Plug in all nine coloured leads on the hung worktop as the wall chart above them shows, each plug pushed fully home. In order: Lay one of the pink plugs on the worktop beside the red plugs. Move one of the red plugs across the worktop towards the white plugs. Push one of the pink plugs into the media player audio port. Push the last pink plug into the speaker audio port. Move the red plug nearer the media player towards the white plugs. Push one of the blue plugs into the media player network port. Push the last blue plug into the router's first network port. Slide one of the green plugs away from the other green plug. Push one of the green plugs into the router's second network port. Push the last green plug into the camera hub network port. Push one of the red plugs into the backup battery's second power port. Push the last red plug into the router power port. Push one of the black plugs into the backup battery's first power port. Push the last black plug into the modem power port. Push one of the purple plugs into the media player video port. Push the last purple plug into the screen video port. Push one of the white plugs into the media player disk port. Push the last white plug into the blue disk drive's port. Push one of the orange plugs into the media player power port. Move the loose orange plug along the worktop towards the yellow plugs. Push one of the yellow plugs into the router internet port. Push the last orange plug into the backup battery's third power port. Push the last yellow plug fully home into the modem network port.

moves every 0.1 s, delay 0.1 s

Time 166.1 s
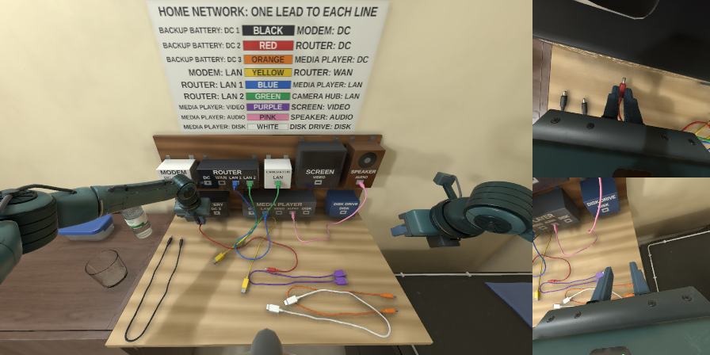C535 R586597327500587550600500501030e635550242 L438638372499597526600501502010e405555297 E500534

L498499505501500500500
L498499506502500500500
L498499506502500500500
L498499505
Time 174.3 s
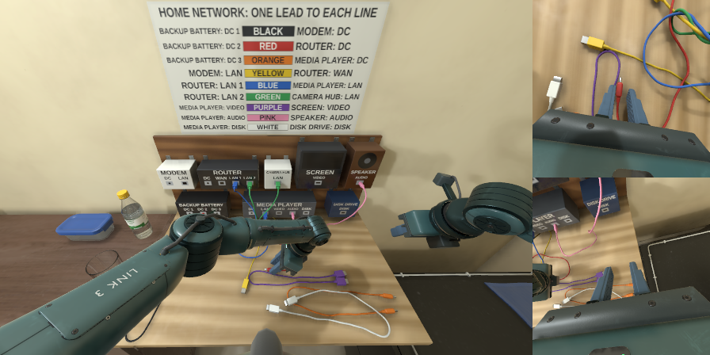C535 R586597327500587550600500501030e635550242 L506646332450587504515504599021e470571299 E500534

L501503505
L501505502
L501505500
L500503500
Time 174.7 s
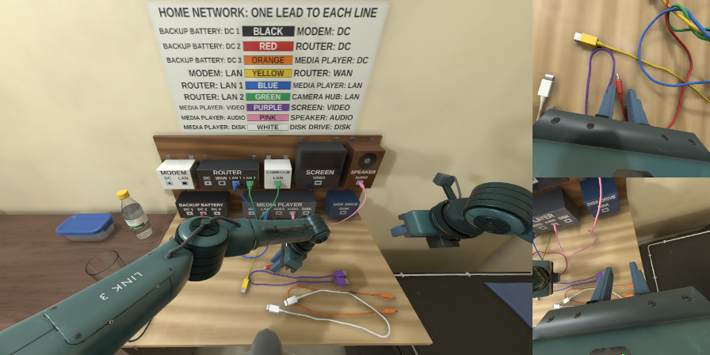C535 R586597327500587550600500501030e635550242 L506647334450587504515503599021e473572298 E500534

hold
L500503500500500499479
hold
hold
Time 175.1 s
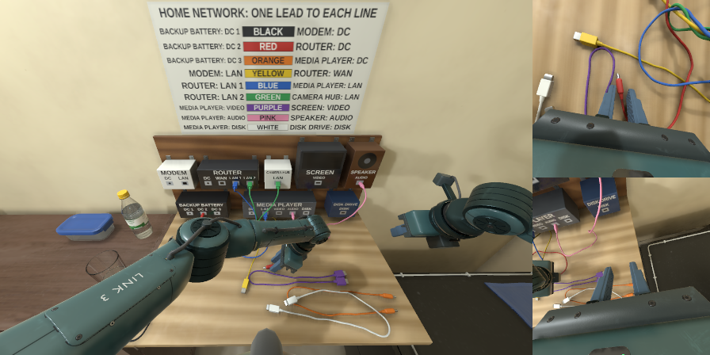C535 R586597327500587550600500501030e635550243 L506648335450587505515502599018e473572298 E500534

hold
hold
hold
L500500500500500500500
hold
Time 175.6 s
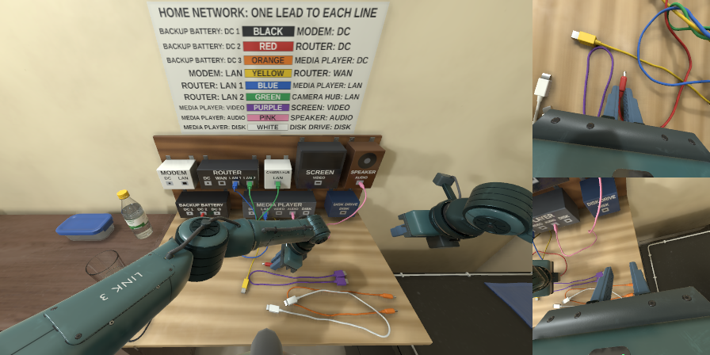C535 R586597327500587550600500501030e635550242 L506648335451587506515502599010e472572298 E500534

hold
hold
L500500500500500500512
hold
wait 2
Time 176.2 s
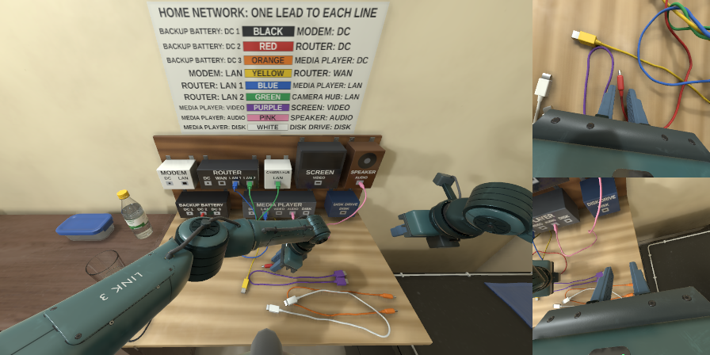C535 R586597327500587550600500501030e635550242 L506648335451587506515502599022e472572298 E500534

hold
L499497500
L499492499499500500500
L498483499
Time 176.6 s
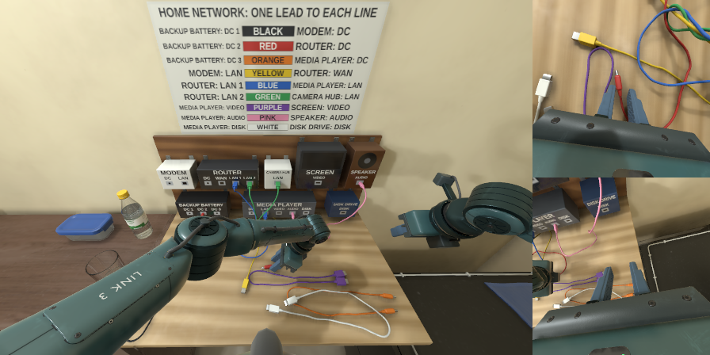C535 R586597327500587550600500501030e635550242 L506647335451587506515502599022e472571298 E500534

L497475500499499500500
L494481502500497501500
L493496502500496501500
L494504501
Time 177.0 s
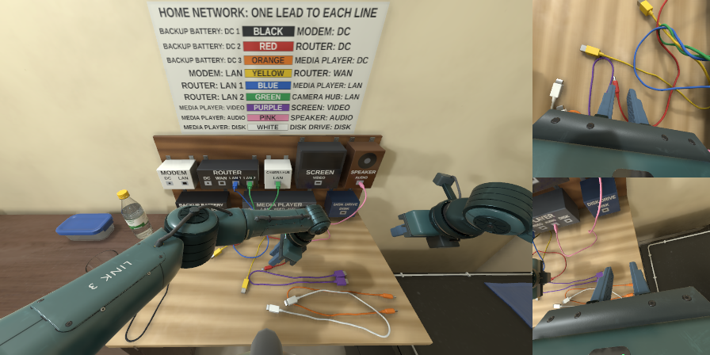C535 R586597327500587550600500501030e635550242 L504639335450587504512503599022e468567301 E500534

hold
hold
hold
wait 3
L500500499500496500500
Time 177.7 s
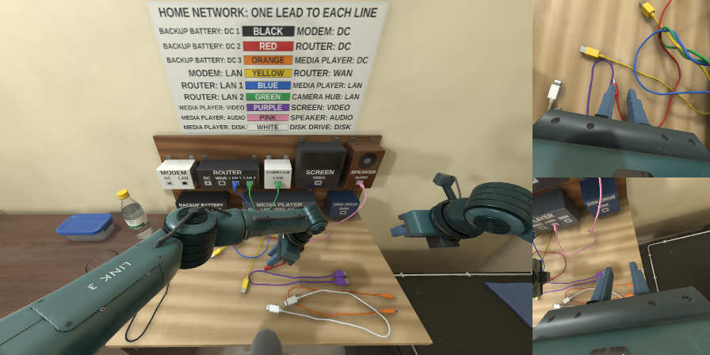C535 R586597327500587550600500501030e635550242 L503640335450586503511503599022e468568301 E500534

L500501498500491500500
L500502497500487500500
L499502496500484500500
L499503496500482501500
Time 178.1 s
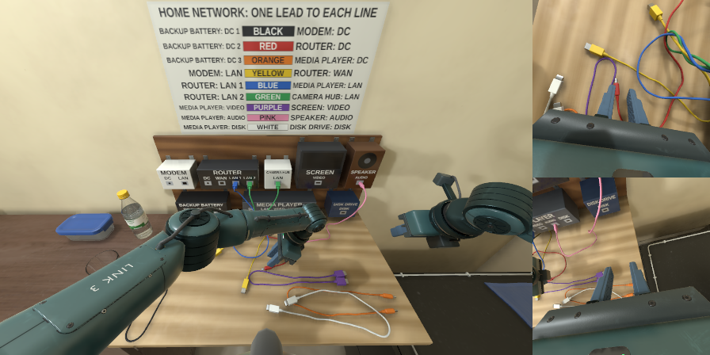C535 R586597327500587550600500501030e635550242 L503641334450587497499503600022e469569300 E500534

L499506496500483501500
L500510497501489500500
L500513499501494500500
L500511503500498500500
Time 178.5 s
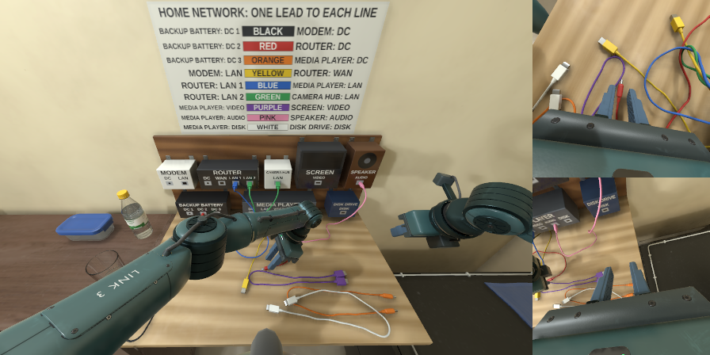C535 R586597327500587550600500501030e635550242 L503643333451586486477503597022e472571298 E500534

L499506506
L498504506
L498504505
L500504503
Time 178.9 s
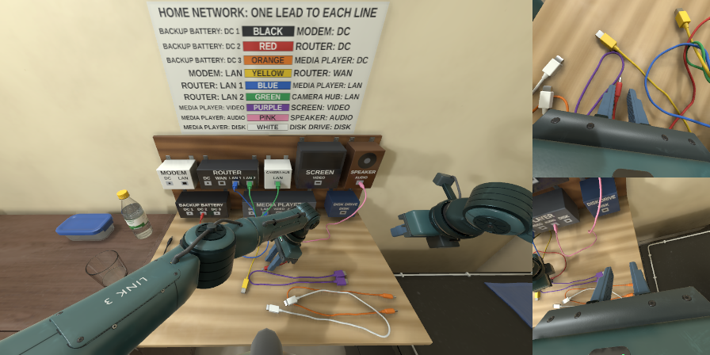C535 R586597327500587550600500501030e635550242 L502646335451586485475503597022e477573296 E500534

L500505501
hold
hold
hold
